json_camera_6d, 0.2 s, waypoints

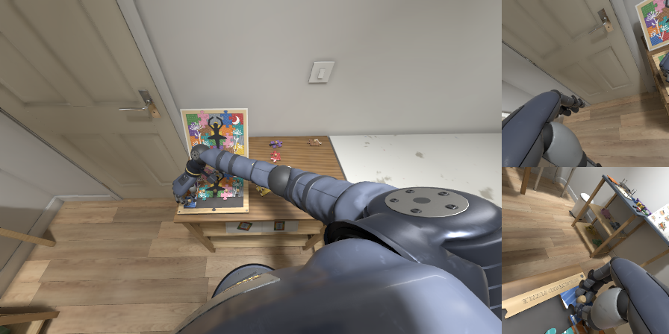R -254 136 715, -2 64 77, -78 47 -41, 7, tips 15 36 124, 24 59 126, 7 57 126, -10 40 65, -22 39 58. L -451 149 278, 0 59 81, 44 73 -53, 96, tips 15 12 123, 21 -106 124, 4 -106 125, -13 -107 122, -28 -104 102. Base. Head -26 54. Camera 698, 0 -59 -81
{"right": {"position": [-0.254, 0.136, 0.715], "rotation": [0.624, 0.609, -0.490, -0.781, 0.467, -0.413], "gripper": 0.007, "thumb": [0.015, 0.036, 0.124], "index": [0.024, 0.059, 0.126], "middle": [0.007, 0.057, 0.126], "ring": [-0.010, 0.040, 0.065], "little": [-0.022, 0.039, 0.058]}, "left": {"position": [-0.451, 0.149, 0.278], "rotation": [0.900, -0.353, 0.256, 0.436, 0.728, -0.529], "gripper": 0.096, "thumb": [0.015, 0.012, 0.123], "index": [0.021, -0.106, 0.124], "middle": [0.004, -0.106, 0.125], "ring": [-0.013, -0.107, 0.122], "little": [-0.028, -0.104, 0.102]}, "base": [0.000, 0.000, 0.000], "head": [-0.451, 0.943]}

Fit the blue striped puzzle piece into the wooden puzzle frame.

{"right": {"position": [-0.255, 0.137, 0.716], "rotation": [0.629, 0.581, -0.517, -0.777, 0.466, -0.423], "gripper": 0.003, "thumb": [0.015, 0.039, 0.124], "index": [0.024, 0.057, 0.126], "middle": [0.007, 0.056, 0.125], "ring": [-0.010, 0.040, 0.065], "little": [-0.021, 0.039, 0.058]}, "left": {"position": [-0.451, 0.149, 0.278], "rotation": [0.900, -0.353, 0.256, 0.436, 0.728, -0.529], "gripper": 0.096, "thumb": [0.015, 0.012, 0.123], "index": [0.021, -0.106, 0.124], "middle": [0.004, -0.106, 0.125], "ring": [-0.013, -0.107, 0.122], "little": [-0.028, -0.104, 0.102]}, "base": [0.000, 0.000, 0.000], "head": [-0.451, 0.942]}
